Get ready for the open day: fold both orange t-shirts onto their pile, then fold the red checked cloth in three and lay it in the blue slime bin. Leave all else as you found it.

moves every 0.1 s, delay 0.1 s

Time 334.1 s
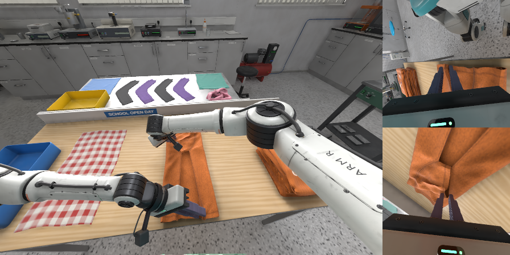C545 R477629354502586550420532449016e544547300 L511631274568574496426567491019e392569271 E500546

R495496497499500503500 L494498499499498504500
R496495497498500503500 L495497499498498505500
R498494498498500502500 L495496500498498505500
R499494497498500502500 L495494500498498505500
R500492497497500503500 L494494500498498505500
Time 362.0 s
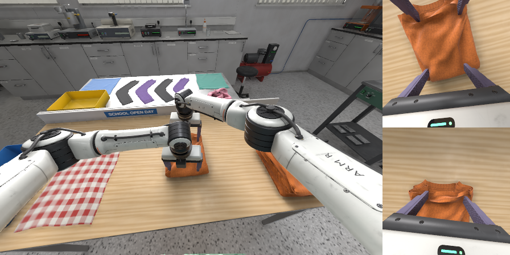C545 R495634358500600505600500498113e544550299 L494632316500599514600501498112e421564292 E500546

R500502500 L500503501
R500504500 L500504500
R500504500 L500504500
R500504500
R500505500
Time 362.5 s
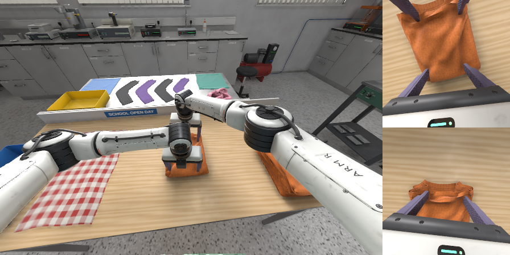C545 R495635358500600506600500498113e544550299 L494633316500599514600501498112e421565292 E500546

R499505500 L500501500
hold
L500502500
hold
hold
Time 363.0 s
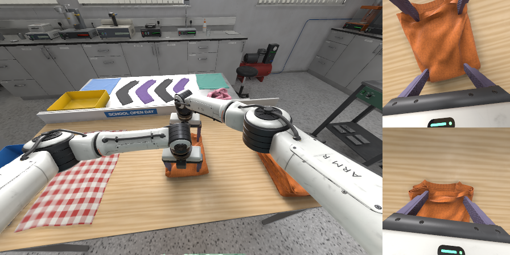C545 R495635358500600506600500498113e543550299 L494634316500599514600501498112e421565292 E500546

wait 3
R501504500499502500500 L499501500500501500500
R504504499499504500500 L498501500500504499500
R506504498500506500500 L497502499500506499500
R509504498500507500500 L497502499500507500500
R510504498499507500500 L497501500499507500500
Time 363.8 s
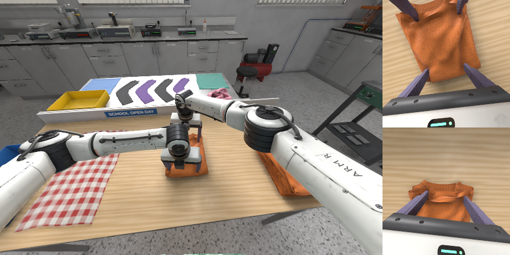C545 R496635358500600505600500493113e545550300 L494634316501599514600500493112e419565292 E500546

R510504498499508500500 L497501500499507500500
R510504497500509500500 L497502501500508500500
R511504497500509500500 L497502501500509500500
R512504497499509500500 L497501501500509500500
R512504496499510500500 L496502501500509500500
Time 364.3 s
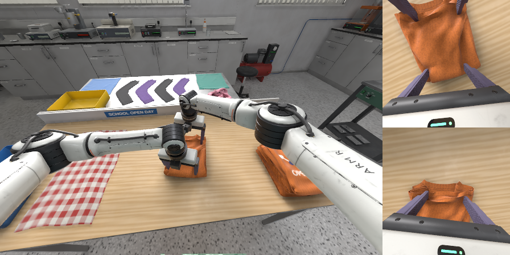C545 R501635356501600505598500479113e551549301 L492634315504599513598499478112e416564291 E500546

R513504496500511500500 L496502501500510501500
R513504495500511500500 L496501501500510501500
R513504495499511500500 L497502501499510500500
R513505494499511500500 L497502502499511500500
R513504494499511500500 L496501503500512500500
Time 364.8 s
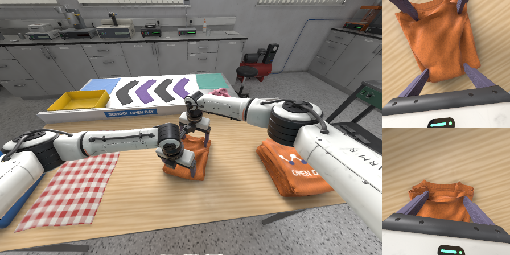C545 R507635354501600504592500460113e559548302 L491634316505599512592500461112e414563290 E500546

R513504493499512500500 L496502503500512500500
R514504492499513500500 L496502503500512500500
R514504492500513500500 L496502504500512500500
R513504492500513500500 L497502504500512500500
R513504491499513500500 L498502504499513501500
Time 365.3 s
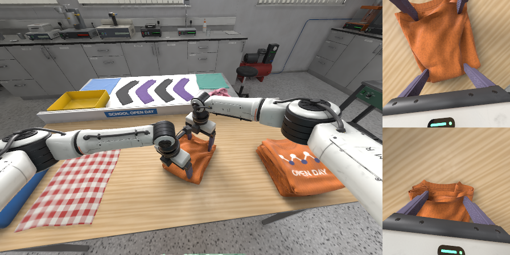C545 R513635351502600504581501441113e568547302 L489634317508599511581500441112e411561290 E500546

R514505490499513500500 L497502505499513501500
R514504490499514500500 L498502506500513500500
R513504489499514500500 L498502506500514500500
R513505489499514500500 L498502507500514500500
R513504489500514500500 L499502507500514500500
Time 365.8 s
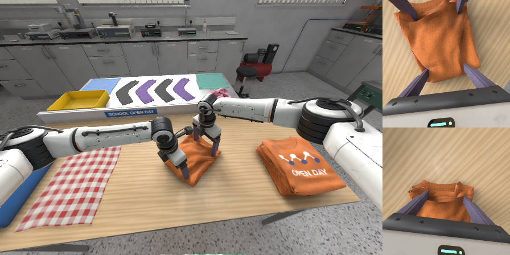C545 R520635346502600502563500423113e576546302 L488634319510599508563500422112e410560290 E500546

R512504488500514499500 L499502507500514500500
R511505487499514499500 L500502507500514500500
R511505487499515500500 L500502507500514501500
R511504487499515500500 L501501508500514501500
R511504486499514500500 L502501509500514500500
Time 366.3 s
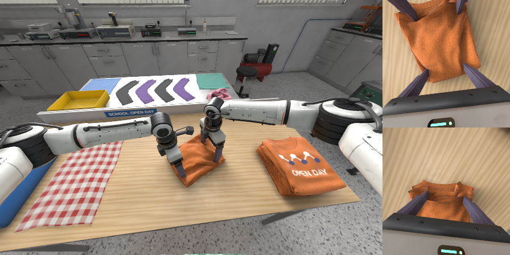C545 R525635340503600501541500409113e584546300 L487634323511599505541500409112e411559291 E500546

R510504486500514500500 L502501509500514500500
R509504486500515500500 L503501508500514500500
R508504486499515500500 L503502508500514500500
R507504486499514500500 L504501509500514500500
R507504486499514499500 L504501509500514500500
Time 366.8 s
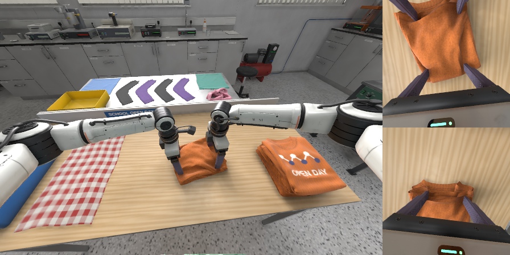C545 R530635333502600501515500401113e591545298 L488634327512599502515500401112e414558292 E500546

R507504486499514499500 L505501508500514501500
R506504486499513500500 L506501508500513501500
R505504486500513500500 L506501508500513500500
R505504487500513500500 L506501508501513500500
R504504487499513500500 L507501508501513500500
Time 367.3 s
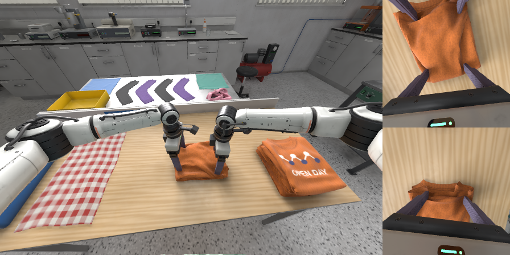C545 R533635327502600500489500401113e596545296 L491634331511599498489499401112e419557294 E500546

R503504487499513500500 L507500508500512500500
R503504488499513499500 L507500507500512500500
R502504488499512499500 L507501507500512500500
R502504488499512500500 L508501507500511500500
R502504488499511500500 L508501506501511500500
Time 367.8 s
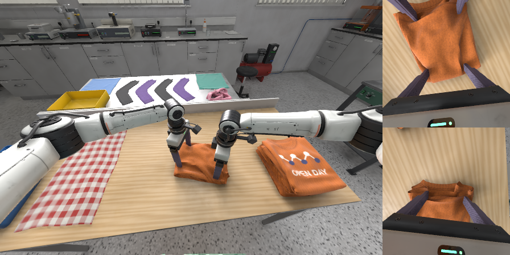C545 R534635321502600499466500406113e599546294 L495634335511599496466500406112e425557296 E500546

R502504489500511499500 L508501505501511500500
R501504490500511499500 L507501505500510500500
R501504490499510500500 L507501505500510500500
R501504490499510500500 L508501505500509500500
R501503491499510500500 L507501504500509500500
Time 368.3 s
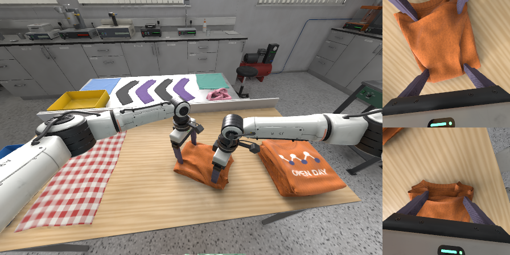C545 R534635316501600499448500414113e602546293 L499634337509599494448500415112e432556298 E500546

R500503492499509499500 L507501504501508500500
R500504492499508499500 L507501504501508500500
R500503492499508500500 L506501503500508500500
R500503493500508500500 L506501503500507500500
R499504493500507500500 L507501503500506500500
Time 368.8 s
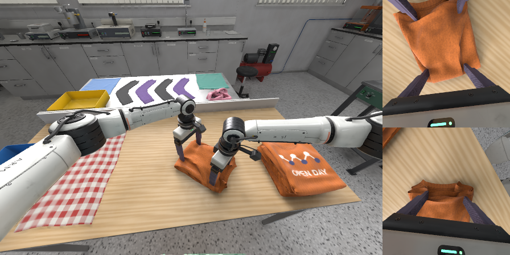C545 R534635312501600499435499424113e603547292 L502634339508599493435500424112e438556299 E500546

R499504493499506500500 L506502503500506500500
R500504495499505500500 L504502502501505500500
hold
hold
hold
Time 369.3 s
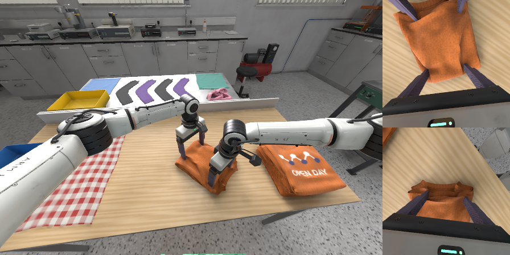C545 R534635310500600499428500431113e603548292 L505634340507599493428500431112e442556299 E500546

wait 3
R501501498499500499500 L501499501500499500500
R501499497499499499500 L502497501
R500497497 L502495501500498500500
R500495497500498500500 L502494500
R500494498500498500500 L502493500500498500500
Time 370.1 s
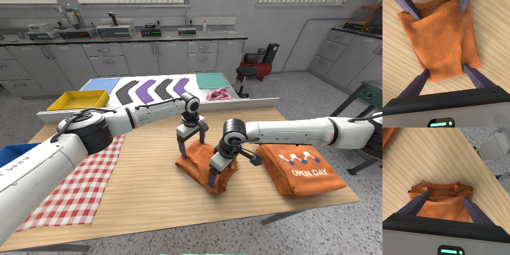C545 R534633309501600498429500430113e603547292 L505633341507599493429500429112e442555299 E500546

R501493499500498500500 L502494500500498500500
R501493500500498499500 L501494500500498500500
R500493501500498499500 L500493500500498500500
R499492501499498500500 L499493501500497500500
R500492502499498500500 L499493500499497500500
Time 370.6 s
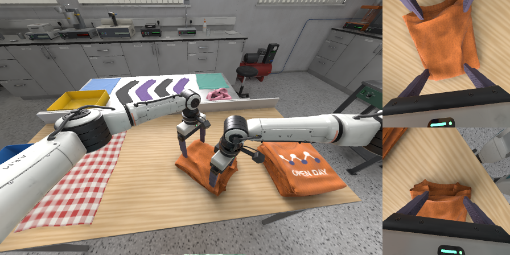C545 R534630309502600498432500427113e604545292 L506629341508599493432500427112e442554299 E500546

R502493504500498500500 L498493499499498500500
R502493505500497500500 L496493499500497500500
R501493507500494500500 L494493499500494500500
R501493510500490500500 L492493498499490500500
R501493513499487501500 L490493497499487500500
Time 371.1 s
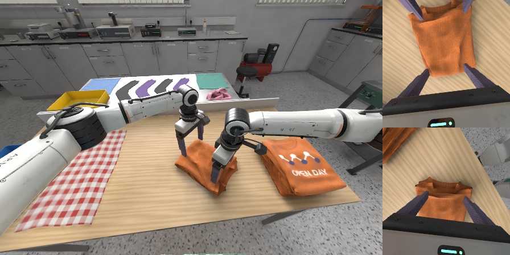C545 R534625312502600498438500421113e604543292 L504625340508599493439500421112e439552299 E500546

R501493514499485501500 L489493496499485499500
R502494516499484501500 L488494496498484499500
R501494518500484501500 L486495495498484500500e482497498
R500495520500483501500 L486496494498484500500e480496497
R499496521499483501500 L486495494498484499500
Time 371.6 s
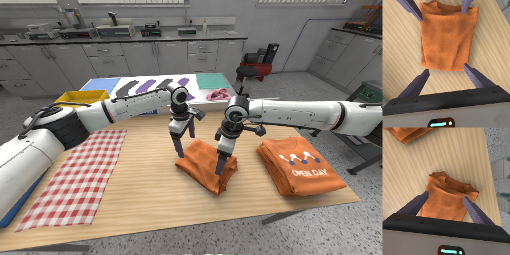C545 R535622321500600497464497407113e603541293 L497621338511599494465498406112e429551298 E500546

R498497522499483501500 L486496494498483499500
R497497523500483501500 L487497493499483500500
R494498522499483500500 L489498493498483500500
R493499521499483500500 L491499493498483500500
R492500520499483500500 L492501493498483500500
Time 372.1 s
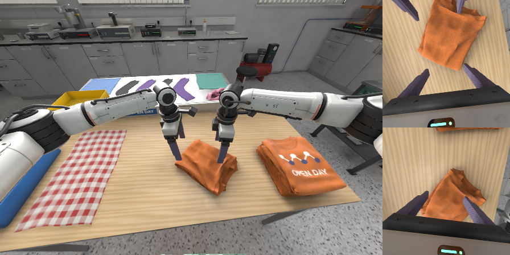C545 R533620333501600494497494400113e596541296 L490619334514599496498496400112e419551296 E500546

R490501519499483500500 L494501492498484500500
R489502518499483500500 L495501493498484500500
R489502518499483499500 L496501494498483500500
R488502516499483499500 L498502493498483500500
R487502514500484500500 L499503493499484500500
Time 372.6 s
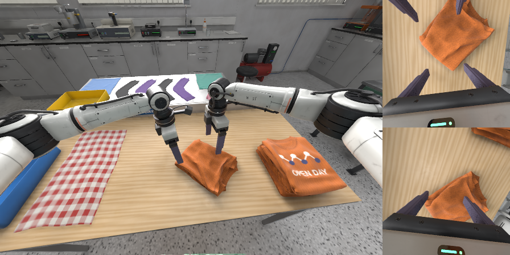C545 R527621343503600492530491405113e583542301 L487620330516599497530493405112e413553293 E500546

R488503513500485500500 L499503495499485499500e494500497
R488503512499486500500 L500503496499487499500
R489503509499487500500 L500503496499488500500
R489503508500489500500 L501503496499489500500
R490503507500490499500 L501502497499490499500
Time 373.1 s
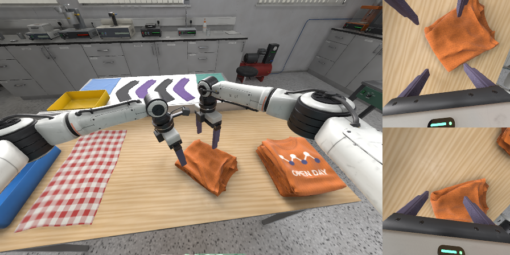C545 R520623349506599491554489417113e569543303 L487622327517599500554491416112e410554291 E500546

R490504506500490499500 L501503497499491499500
R491504505500491500500 L502503497499491499500
R492503504500491500500 L502503498499491500500
R492502503500491500500 L502503499500492500500
R492502503500492499500 L502503499500492499500
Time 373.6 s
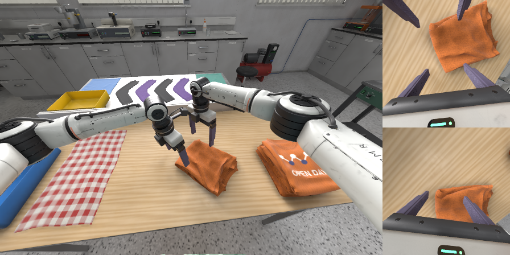C545 R515624352508599491569488428113e559545302 L488623326517598502568489428112e409556290 E500546

R493503503500493499500 L501502498499492499500
R493503502500493500500 L501502498499493500500
R493502502500493500500 L502503499500494500500
R494502502500494500500 L502502499500494500500
R496502500500496500500
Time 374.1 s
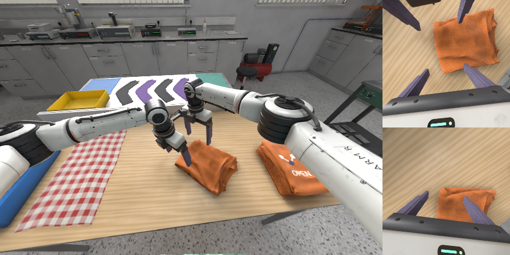C545 R511626353510599492578487439113e552546302 L489625325518598504577488438112e409557290 E500546

R499501500 L500500500
hold
hold
R500500500500500500495 L500500500500500500495
hold
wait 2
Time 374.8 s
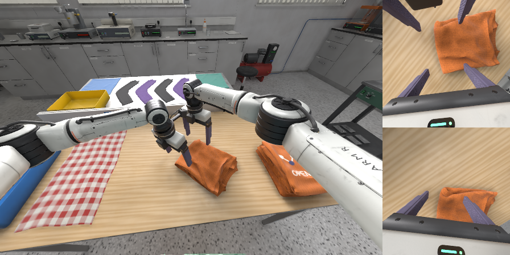C545 R510626353510599492580487441112e550546301 L489625325518598504579488439112e409557290 E500546

R500500500500500500495 L500500500500500500495
hold
R500500500500500500495 L500500500500500500495
hold
R500500500500500500495 L500500500500500500495
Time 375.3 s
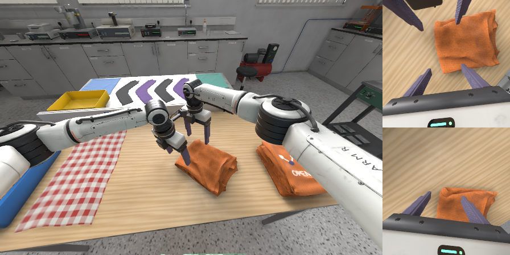C545 R511626353510599492580487441098e550546301 L489625325518598504579488439097e409557290 E500546

hold
R500500500500500500495 L500500500500500500495
hold
R500500500500500500495 L500500500500500500495
hold
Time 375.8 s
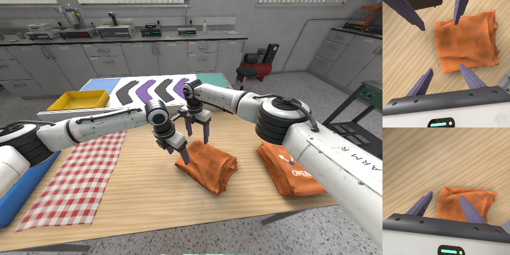C545 R511626353510599492579487441088e550546301 L489625325518598504579488439087e409557290 E500546

R500500500500500500495 L500500500500500500495
hold
R500500500500500500495 L500500500500500500495
hold
R500500500500500500495 L500500500500500500495
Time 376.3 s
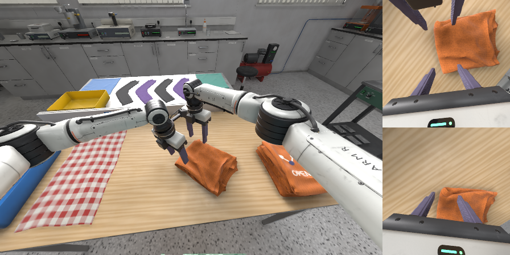C545 R511626353510599492579487441073e550546301 L489625325518598504579488439072e409557290 E500546

hold
R500500500500500500495 L500500500500500500495
hold
R500500500500500500495 L500500500500500500495
hold
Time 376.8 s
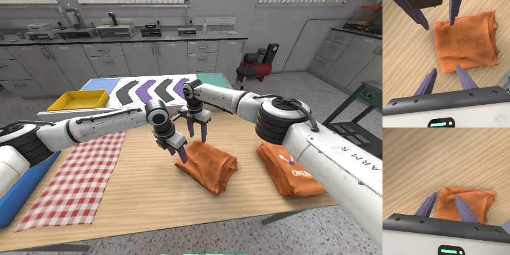C545 R511626353510599492579487441063e550546301 L489625325518598504579488439062e409557290 E500546

R500500500500500500495 L500500500500500500495
hold
R500500500500500500495 L500500500500500500495
hold
R500500500500500500495 L500500500500500500495
